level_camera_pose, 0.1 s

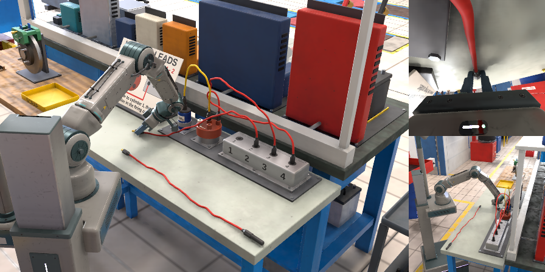R -263 968 1740, -69 70 19, -26 0 -97, 16. Base. Camera 983, 1 49 87, 100 -1 0
R434742685431570519474500403016 B500500500

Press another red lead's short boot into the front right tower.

R434742685432570519474501403000
